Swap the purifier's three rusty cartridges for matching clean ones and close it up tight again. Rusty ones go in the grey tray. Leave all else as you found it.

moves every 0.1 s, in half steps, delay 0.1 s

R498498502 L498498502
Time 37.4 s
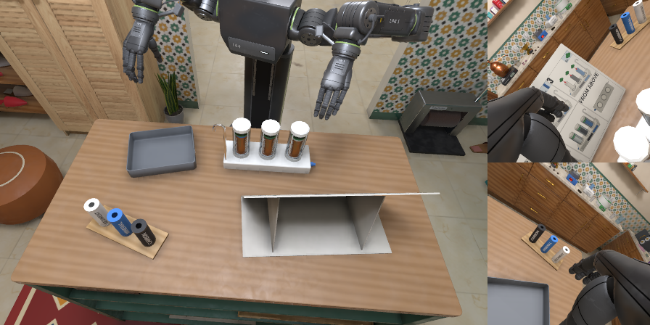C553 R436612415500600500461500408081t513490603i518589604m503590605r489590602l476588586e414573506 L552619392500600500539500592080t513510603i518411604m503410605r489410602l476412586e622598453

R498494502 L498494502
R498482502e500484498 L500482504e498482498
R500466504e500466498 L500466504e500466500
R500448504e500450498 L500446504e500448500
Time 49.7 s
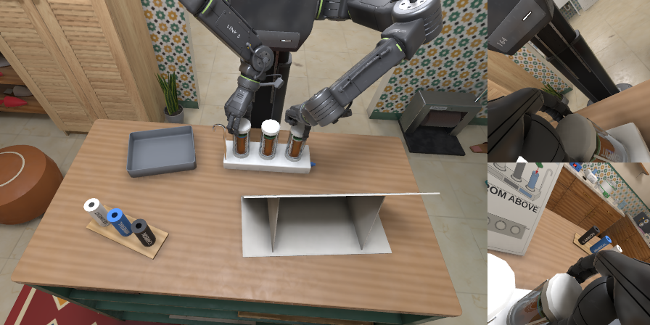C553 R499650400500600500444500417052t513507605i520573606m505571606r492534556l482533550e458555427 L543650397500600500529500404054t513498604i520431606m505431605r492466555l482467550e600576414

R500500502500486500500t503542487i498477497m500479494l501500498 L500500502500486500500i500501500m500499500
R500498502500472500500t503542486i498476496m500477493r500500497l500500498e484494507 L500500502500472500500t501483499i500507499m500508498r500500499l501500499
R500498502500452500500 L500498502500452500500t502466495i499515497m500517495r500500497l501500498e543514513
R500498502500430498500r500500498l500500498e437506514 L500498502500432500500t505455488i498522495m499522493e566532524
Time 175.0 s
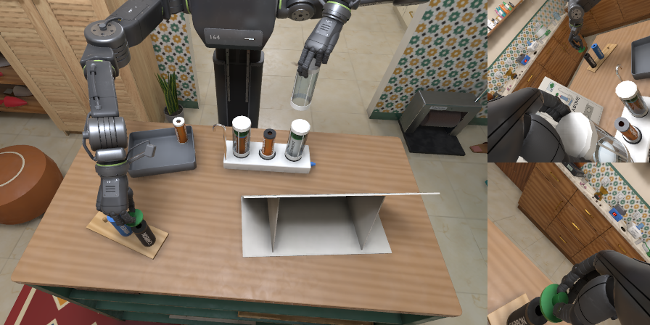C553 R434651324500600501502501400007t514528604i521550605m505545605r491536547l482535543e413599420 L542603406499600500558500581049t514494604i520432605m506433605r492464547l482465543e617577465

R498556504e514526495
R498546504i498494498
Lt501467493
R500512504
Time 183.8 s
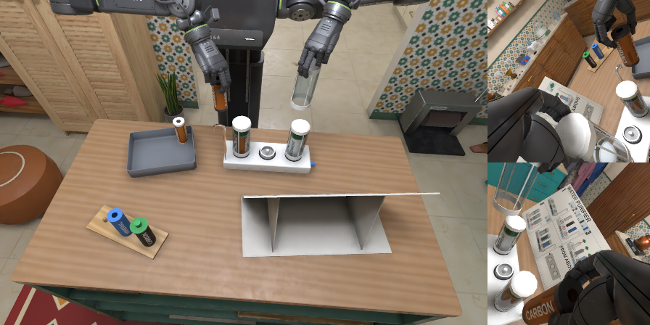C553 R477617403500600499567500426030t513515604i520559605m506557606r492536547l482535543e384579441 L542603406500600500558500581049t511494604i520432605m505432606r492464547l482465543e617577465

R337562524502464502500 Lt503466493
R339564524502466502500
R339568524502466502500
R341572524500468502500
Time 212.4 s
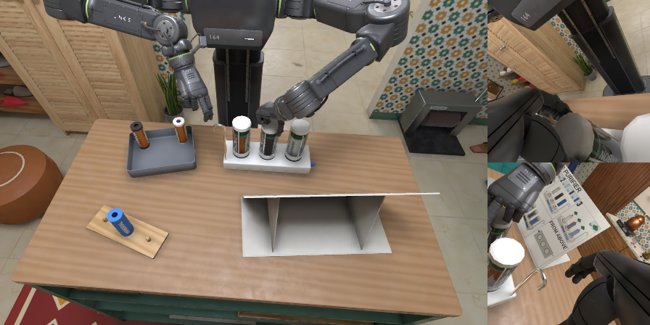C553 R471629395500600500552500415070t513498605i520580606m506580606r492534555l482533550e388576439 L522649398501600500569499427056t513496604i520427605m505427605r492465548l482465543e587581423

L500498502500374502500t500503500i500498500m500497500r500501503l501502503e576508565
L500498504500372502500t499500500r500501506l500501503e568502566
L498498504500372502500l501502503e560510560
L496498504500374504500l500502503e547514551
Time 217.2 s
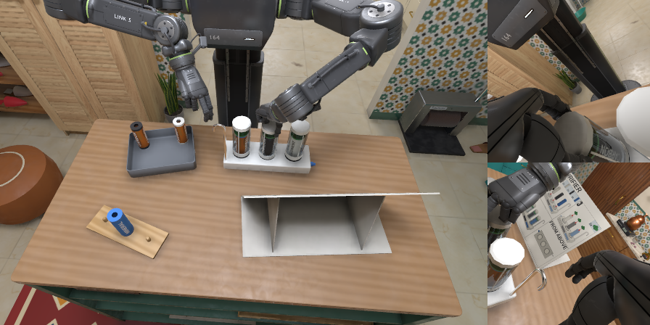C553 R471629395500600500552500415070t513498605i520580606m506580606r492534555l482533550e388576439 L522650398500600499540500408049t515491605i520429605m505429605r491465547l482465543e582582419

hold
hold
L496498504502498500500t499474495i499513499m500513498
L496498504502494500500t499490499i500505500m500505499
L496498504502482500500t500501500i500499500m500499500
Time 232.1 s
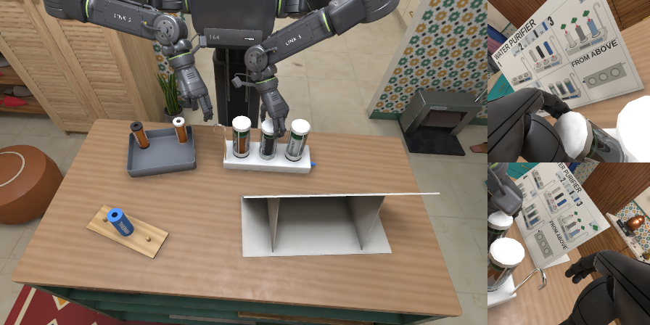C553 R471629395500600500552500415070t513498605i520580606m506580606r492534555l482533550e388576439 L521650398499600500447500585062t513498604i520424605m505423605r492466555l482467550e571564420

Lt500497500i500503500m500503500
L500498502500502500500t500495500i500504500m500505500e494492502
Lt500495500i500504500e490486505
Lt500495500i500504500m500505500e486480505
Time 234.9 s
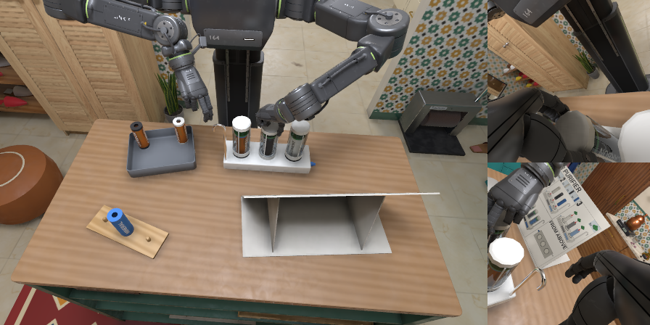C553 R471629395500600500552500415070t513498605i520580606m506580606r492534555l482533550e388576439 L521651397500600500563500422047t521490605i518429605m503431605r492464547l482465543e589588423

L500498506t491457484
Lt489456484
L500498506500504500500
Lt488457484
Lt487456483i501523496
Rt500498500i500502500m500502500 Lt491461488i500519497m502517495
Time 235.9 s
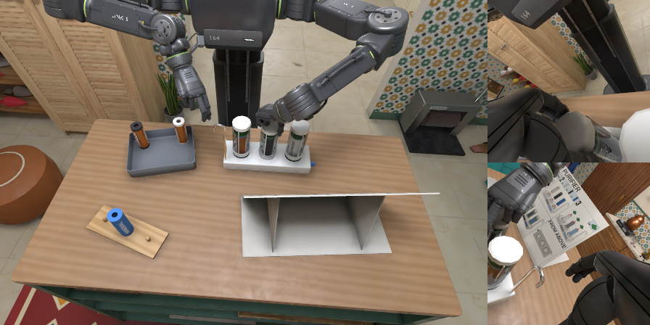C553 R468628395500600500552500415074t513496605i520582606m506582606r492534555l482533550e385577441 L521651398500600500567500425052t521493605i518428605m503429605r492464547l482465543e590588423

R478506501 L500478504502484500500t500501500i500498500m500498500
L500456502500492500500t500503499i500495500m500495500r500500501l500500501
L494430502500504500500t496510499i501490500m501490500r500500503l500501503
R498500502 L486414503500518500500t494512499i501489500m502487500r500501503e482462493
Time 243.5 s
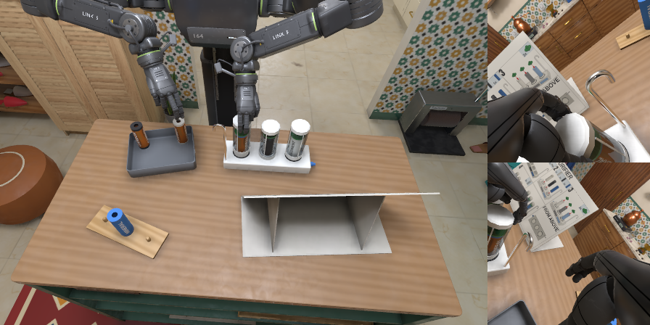C553 R452629397499600500552500415074t513496605i520582606m506582606r492534555l482533550e369578445 L500647400498600500483499599049t515493605i520431605m504431605r491464547l482465542e564568423

hold
L504498502500494498500
hold
hold
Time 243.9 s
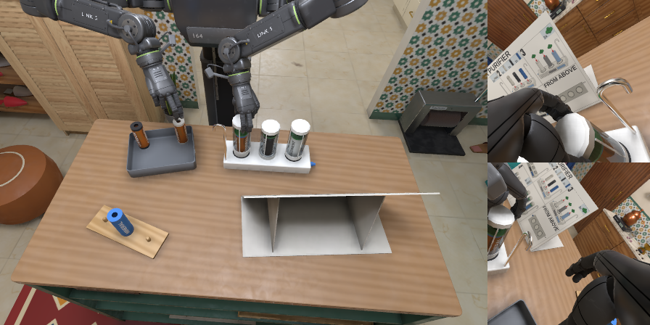C553 R451629397500600500552500415074t513496605i520582606m506582606r492534555l482533550e369578445 L500647399499600500463500593049t513493605i521431605m505431605r491464547l482465542e555563422

L500498502
hold
L500498500
hold
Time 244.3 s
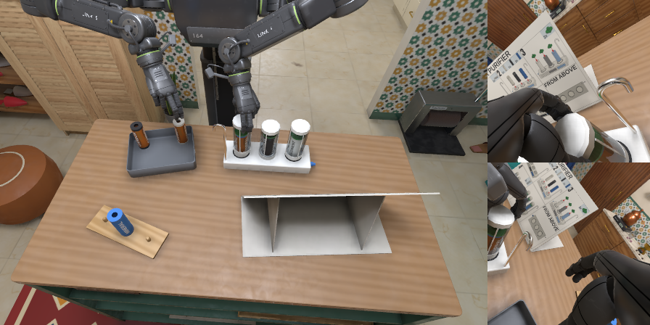C553 R451629397500600500552500415074t513496605i520582606m506582606r492534555l482533550e369578445 L500647399499600500463500593049t513493605i521431605m505431605r491464547l482465542e555563422

hold
hold
Rt500503500i499498500m500497500 L500476502500512500500e507474518
Rt500509500i499492500m500491500 L500450502500526500500e518448537
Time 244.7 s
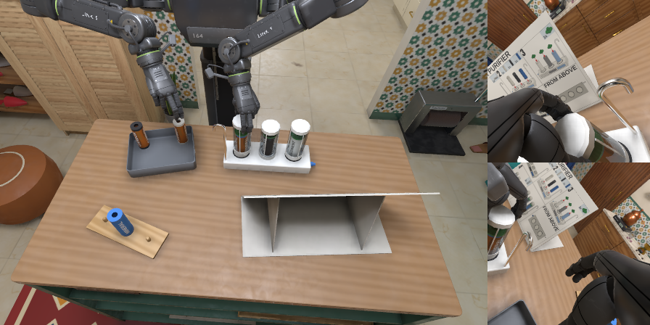C553 R451629397500600500552500415073t513496605i520582606m506582606r492534555l482533550e369578445 L500646399499600500464500593049t513493605i521431605m505431605r491464547l482465542e555562422

Rt500511500i500490500m500489500 L500410502500546500500e550434565
Rt500510500i500490500m500488500 L502380504500562500500e585448581
Rt500510500i500490500m500489500 L502364504500570500500e602468586
R506498504t500509500i500491500m500495500 L508366505500570500500e602488584
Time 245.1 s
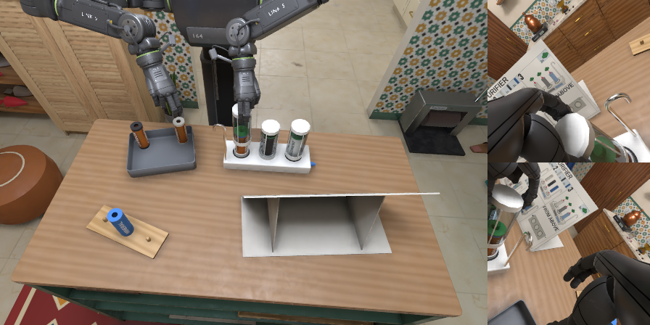C553 R451629397500600500552500415051t513507605i520571606m506570606r492534555l482533550e369578445 L500632399500600500488500599049t513493605i521431605m505431605r491464547l482465542e562554430

R524496502t500503500i500496500m500496500 L529384510500568500500e608510585
R548494503t500503500i500497500 L555404518500568500500e620538592
R586496504t500502499i500497499m500497499 L590424530500570500500e637578605
R623502508t501513498i499492499m499492498r500500498l500500499 L613444539500572502500e633610610
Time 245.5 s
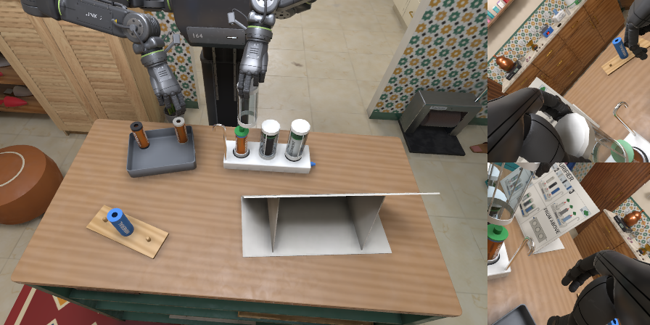C553 R457629397500600500552500415038t513514605i520564606m506564605r492534555l482533550e374576440 L507612401500600500532500595049t513493605i521431605m505431605r491464547l482465542e586557449

R649514510t500502500i500499500m500498500r500499500l501500500 L607470539500564502500e610620593
R661528512t500499500i500502500m500501500r500500501l501500500 L584492531500552502500
R657540510m500504501r500500501l500500501 L549504519500532500500
R643550509 L521504509
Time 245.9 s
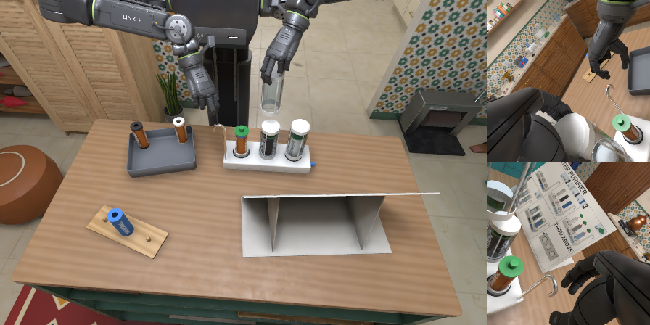C553 R483632398499600501552501415034t513516604i520563605m505563605r492534556l483533550e396575426 L522609406498600500560501580049t513493605i521431606m505431605r491464547l482465542e601574463

R615548509e619526454
R585540509e592520472
R549526507e551516485
R522512505e524512492 Lt503468493i497517497
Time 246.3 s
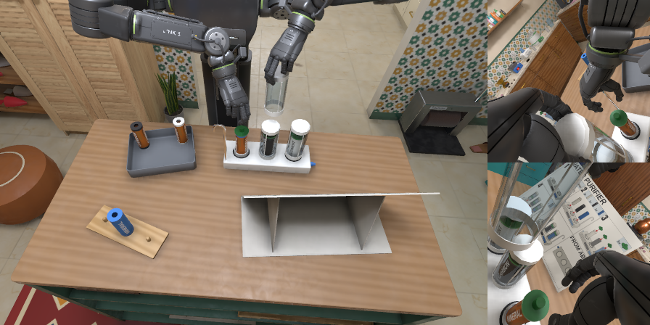C553 R499640399499600500552501415036t513515604i520564605m505563605r492534556l482533550e413578420 L523609407499600500562501579049t513493605i521431605m505431605r491464547l482465542e601576464

Re508506497 L498498504
hold
hold
hold
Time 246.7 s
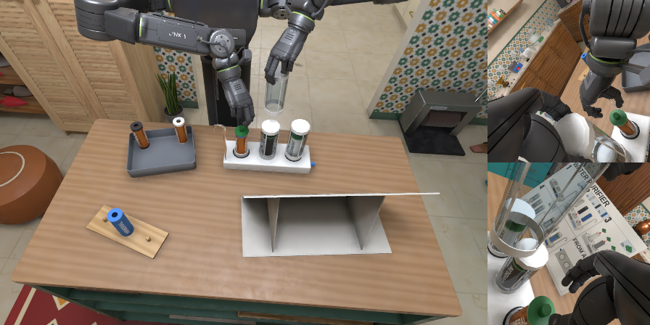C553 R500640399499600500552500415036t513515604i520564605m505563605r492534556l482533550e414579420 L523609407499600500562501579049t514493605i520431605m505431605r491464547l482465542e601576464

hold
hold
R494498502
hold
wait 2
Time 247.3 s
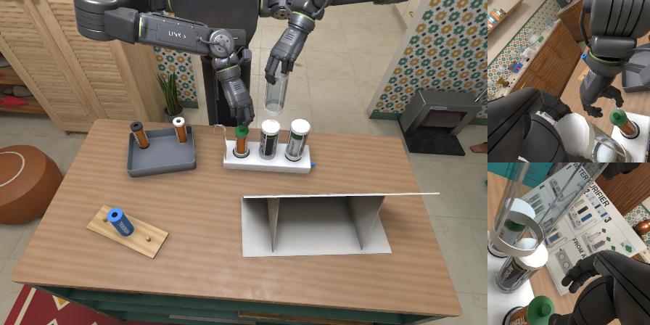C553 R500640399500600500552500415036t513515604i520564605m505563605r492534556l482533550e413579420 L523609407499600500562501579049t514493605i520431605m505431605r491464547l482465542e601576464

hold
R496520502t500505500i500495500m500495500
R496542502
R496560502m500495500
R498562502t500504500i500496500m500495500
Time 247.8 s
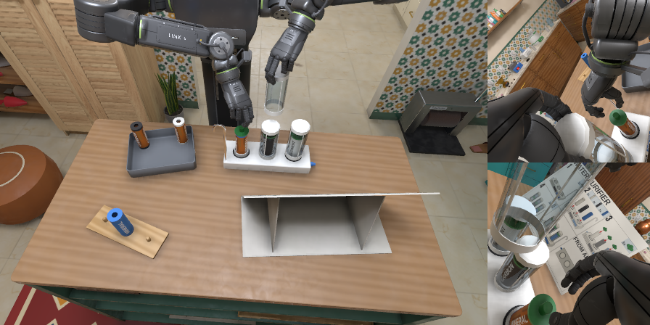C553 R500644399499600500552500415028t513519604i520560605m505559605r492534556l482533550e413582419 L523609407499600500562501579049t514493605i520431605m505431605r491464547l482465542e601576464

R498548502t500503500i500496500m500495500
Rt500503500i500496500m500495500 Lt501467493
Rt500503500i500496500m500495500
Rt500504500i500496500m500495500
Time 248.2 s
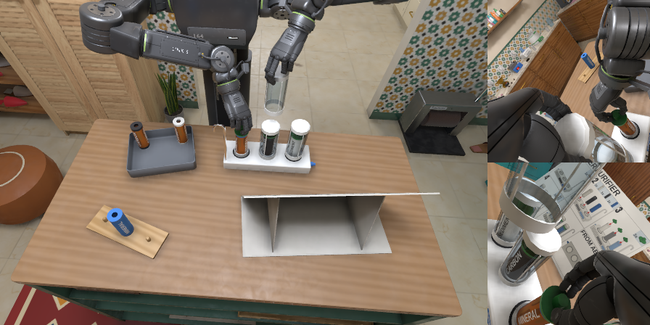C553 R500651399499600500552500415019t513523604i520555605m505554605r492534556l482533550e414586418 L523609407499600500562501579049t514493605i520431605m505431605r491464547l482465542e601576464

Ri500496500m500495500
R498498502500498500500t499504500i500495500m500495500
Rt499504500i500495500m500494500
Rt500499500i500495500m500500499
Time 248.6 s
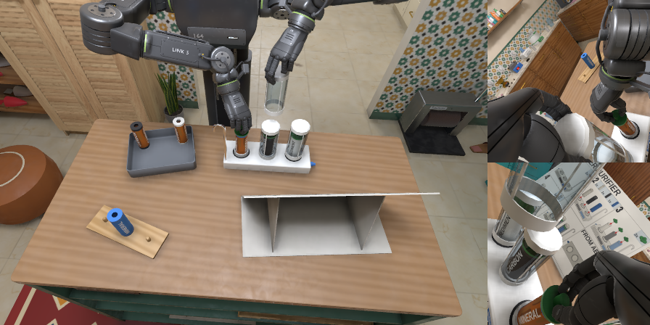C553 R500652399499600500552500415011t513526605i520550605m505549606r492534556l482533550e414586418 L523609407499600500562501579049t513493605i520431605m505431605r491464547l482465542e601576464

Rt500502500i500499500m500498499
Rt501508498i500498499m500496498r500500499l500500499
R496488504t501514496i499496498m500493497r500500497l501500498
R496468504t501512496e498476504
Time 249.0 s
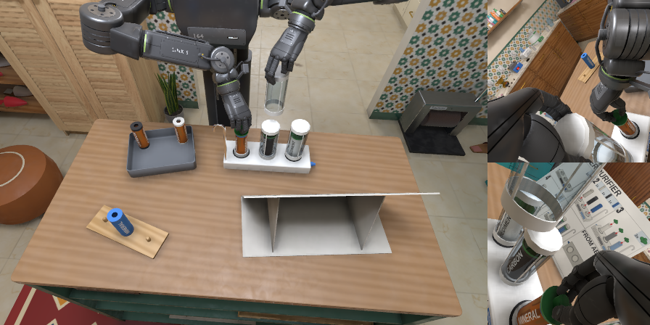C553 R500651399499600500553500415010t513526605i520549606m505548606r492534555l482533550e414586418 L523609407499600500562501579049t513493605i520431605m505431605r491464547l482465542e601576464

R494436500t500512496i499495498l501500498e493456509
R490404495500502500500t500511497r500500498l501500498e485440515
R475386482500504500500r500500498e469434522
R454386465500506500500r500500498l500500498
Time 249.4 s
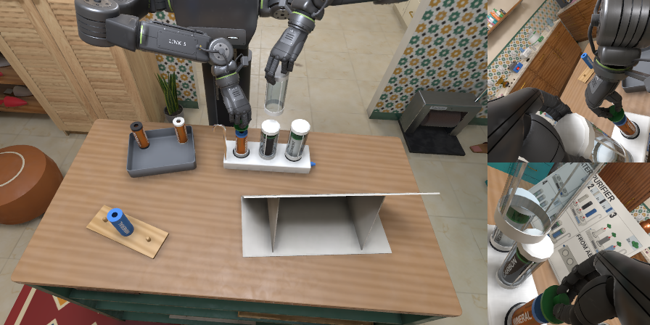C553 R499641399499600500552500415009t513527604i520549605m506548605r492534552l483533547e411578420 L523609407499600500562501579049t513493605i520431605m505431605r491464547l482465542e601576464

R428404445500510500500t501513496i499494498m499493497r500500498l500500498
R405428426500516500500t501514495m499492497r500500498
R386456411500522500500t500511497i499495499m499494498r500500498l500500498
R375482402500526500500t501513496i498494498m500493497r500501498e431506524
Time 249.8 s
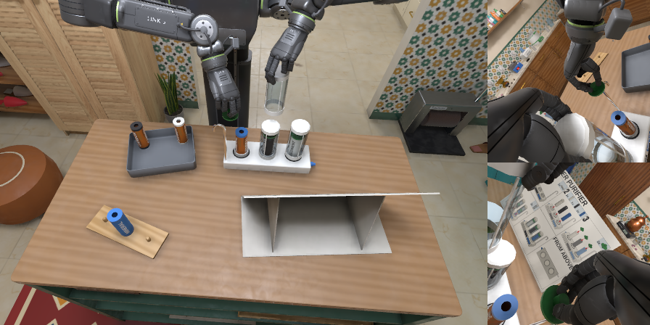C553 R487626389500600500547500412008t513527604i520549605m505547606r492533550l482533545e400573425 L523609407499600500562501579049t513493605i520431605m505431605r491464547l482465542e601576464

R371504400500530500500t501514496i498493498
R371518400500532500500t501515495i498492497m500492496l500501499
R371530400498534500500r500501499
R373538400498534500500
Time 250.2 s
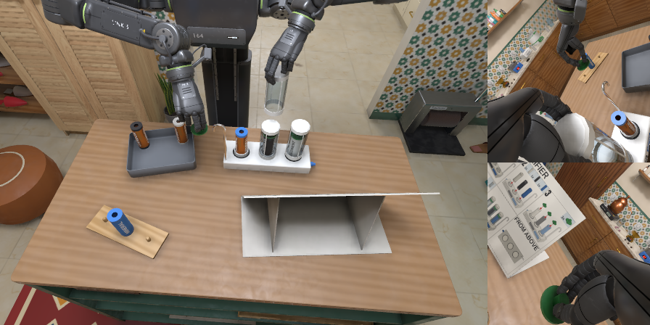C553 R467626372500600501531501405008t513527604i520549605m506547606r492534548l482533544e390576428 L523609407499600500562501579049t513493605i520431605m505431605r491464547l482465542e602576464

R373544400498534502500l500501499e476532506
R375548402498532502500e486530501
R375550402498532502500r499501499
R376554404498530502500
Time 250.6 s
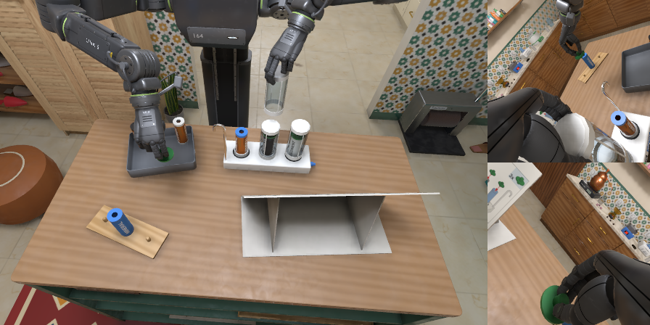C553 R446633355500600501513501401008t513527604i520548605m505547606r492535548l482535543e387581429 L523609407499600500562501579049t513493605i520431605m505431605r491464547l482465542e602576464

R380554406498526500500
R384552407498524500500
R397544419498518500500
R418532435498514502500
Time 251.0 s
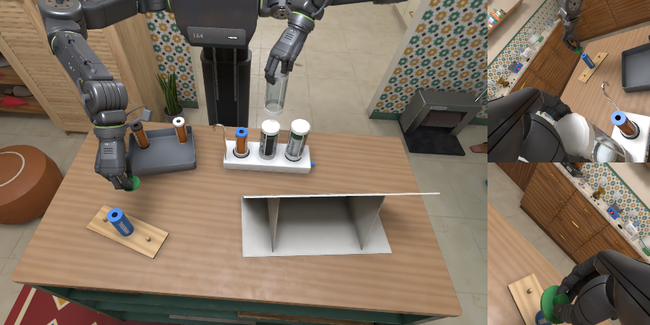C553 R427642339501600501498501400008t513527604i520548605m505547606r491536547l482535543e389589427 L523609407499600500562501579049t513493605i520431605m505431605r491464547l482465542e602576464

R445520457
R471510480496504502500
hold
R498500500t500513496i499494498m499493497
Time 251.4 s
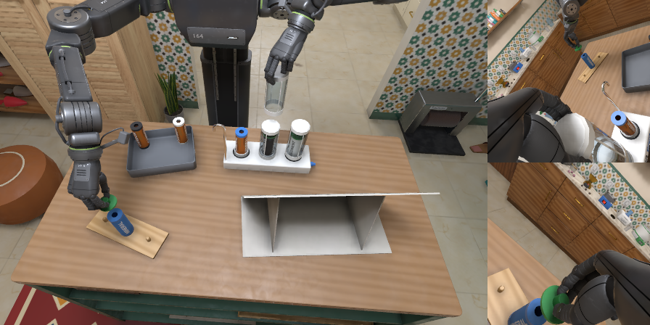C553 R417646332500600501494501400008t513527604i520548605m505547606r491536547l482535543e391592425 L523609407499600500562501579049t513493605i520431605m505431605r491464547l482465542e602576464

Rt500511496i499495498m499494497
hold
R502502502t500511497
R502518502
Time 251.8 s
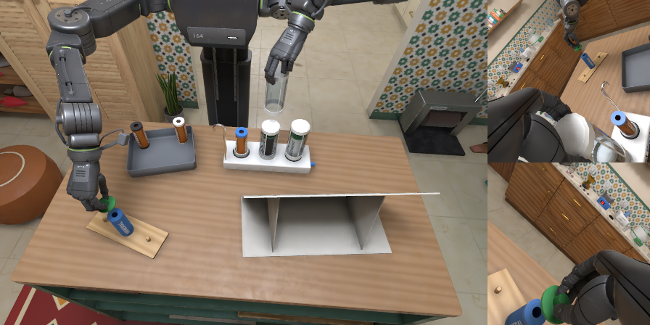C553 R417646331500600500493500400008t513527604i520549605m505547606r491536547l482535543e391592425 L523609407499600500562501579049t513493605i520431605m505431605r491464547l482465542e602576464

R502536502
R500554502e514524493
R500562502e514526493
R498556502
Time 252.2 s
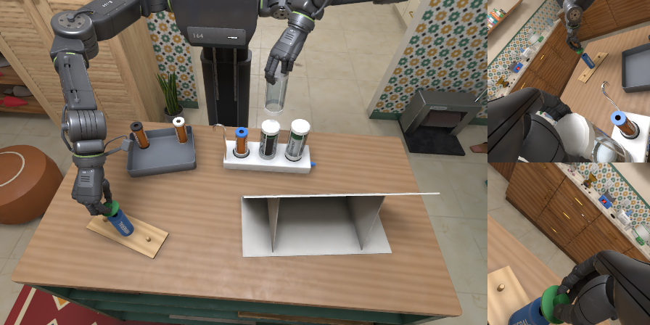C553 R418653331500600500493500400008t513527605i520549605m505547606r491536547l482535543e392595424 L523609407499600500562501579049t513493605i520431605m505431605r491464547l482465542e602576464

R498546504
R498526504
R500512504
hold
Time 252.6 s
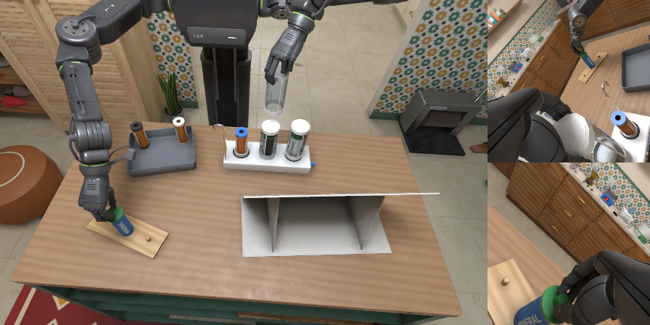C553 R417659331500600500493500400008t513527605i520549605m505547606r491536547l482535543e393598424 L523609407499600500562501579049t513493605i520431605m505431605r491464547l482465542e602576464

Lt500468493
hold
hold
hold
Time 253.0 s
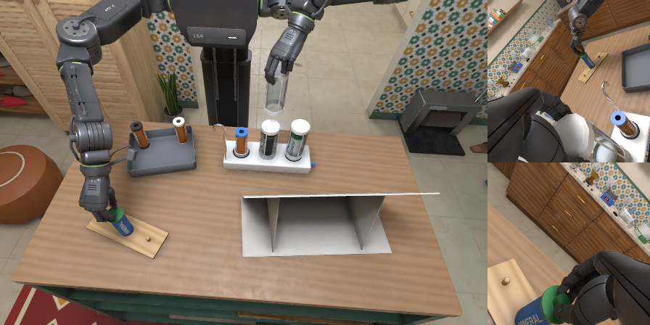C553 R418660331500600500493500400008t513527605i520549605m505547606r491536547l482535543e393598424 L523609407499600500562501579049t512493605i520432605m505431605r491464547l482465542e602576464

hold
R500498504 Lt503467493
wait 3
Rt500506498i500497499m500497499
Rt500499500i500499500m500499500
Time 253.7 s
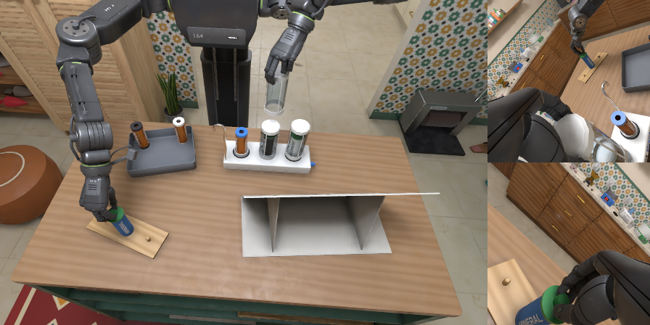C553 R418659331500600500493500400009t513527605i520549605m505547606r491536547l482535543e393598424 L523609407499600500562501579049t512493605i520432605m505431605r491464547l482465542e602576464

Ri500501500m500501500
R500498502500498500500t500499500i500502500m500502500 Lt504467493
Rt500499500i500503500m500503500
R500496502t500497500i500503500m500503500
